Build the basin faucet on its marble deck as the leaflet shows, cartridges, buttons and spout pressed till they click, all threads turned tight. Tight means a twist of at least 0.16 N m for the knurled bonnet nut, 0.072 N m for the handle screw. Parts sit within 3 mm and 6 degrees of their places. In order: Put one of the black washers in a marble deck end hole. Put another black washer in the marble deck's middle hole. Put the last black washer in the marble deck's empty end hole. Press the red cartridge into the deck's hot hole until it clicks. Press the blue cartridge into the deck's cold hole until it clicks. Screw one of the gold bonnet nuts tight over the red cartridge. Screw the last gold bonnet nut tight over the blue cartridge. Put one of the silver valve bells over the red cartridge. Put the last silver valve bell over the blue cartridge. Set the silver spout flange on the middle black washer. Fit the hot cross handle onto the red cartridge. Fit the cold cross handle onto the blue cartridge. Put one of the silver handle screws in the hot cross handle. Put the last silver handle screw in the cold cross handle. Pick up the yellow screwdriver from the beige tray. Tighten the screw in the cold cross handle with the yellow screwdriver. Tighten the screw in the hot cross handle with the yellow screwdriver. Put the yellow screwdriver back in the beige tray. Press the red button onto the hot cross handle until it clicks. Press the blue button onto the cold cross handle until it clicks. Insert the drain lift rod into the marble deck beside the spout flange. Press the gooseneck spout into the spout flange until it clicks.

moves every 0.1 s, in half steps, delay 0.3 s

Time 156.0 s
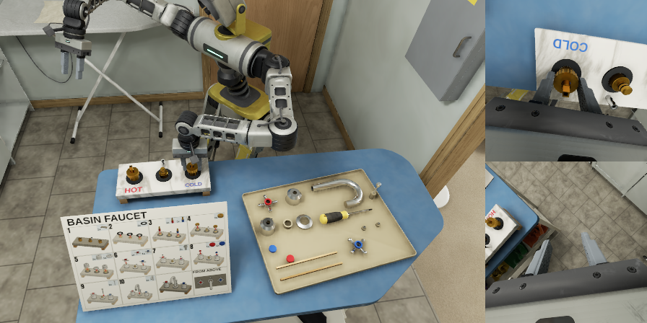C549 R362688499480588457410500543052e385650593 L468738440500600500400500505040e539677426

L502500501502604501500
L502500501502602501500e500492500
L502500501502602501500
L502500501503604499500
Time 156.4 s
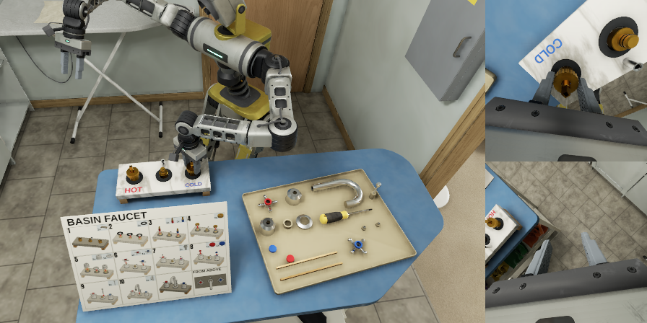C549 R362688499480588457410500543052e385650593 L468738440500600500426500567040e538677426

L504500501503604499500
L504500501504604499500
L502500501504604499500
L503500499503604499500
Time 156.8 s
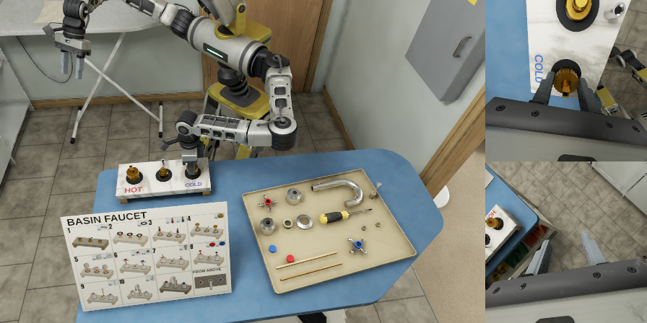C549 R362688499480588457410500543052e385650593 L468738440500600500494500600040e538676426

L503500499503588499500
L503500499503548499500
hold
hold
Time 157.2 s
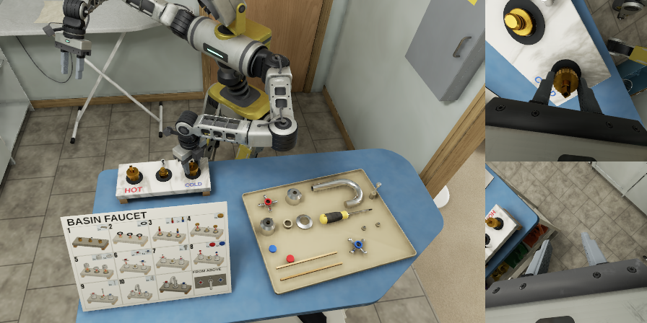C549 R362688499480588457410500543052e385650593 L468738441500600500573500569040e539677426

L503500499501516498500
L503500499501534498500e494490500
L503500499501540498500
L503500499501540498500
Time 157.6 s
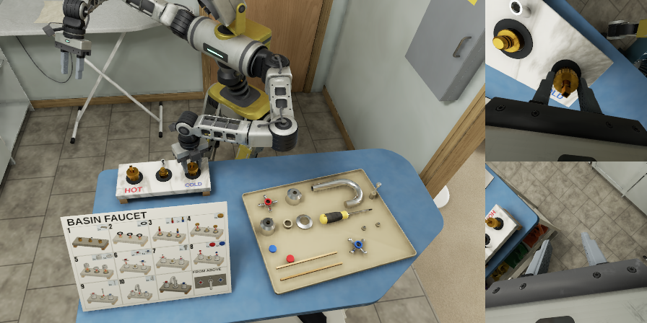C549 R362688499480588457410500543052e385650593 L468738441500600501586500551040e539677426

L503500499501542498500
L503500499501542498500
L503500499501542498500
L503500499501542498500
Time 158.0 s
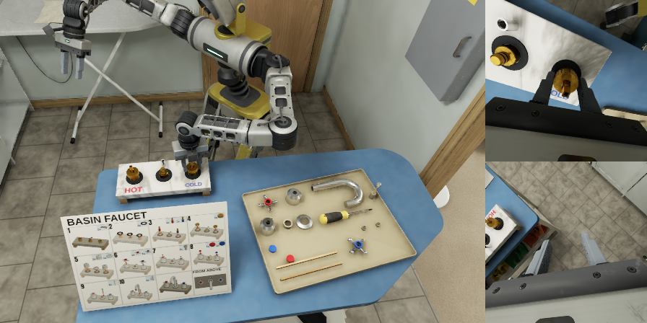C549 R362688499480588457410500543052e385650593 L468738441500600501597500526040e539676426

L503500499501542498500
L503500499499538497500
L503500499499530497500
L503500499501520498500
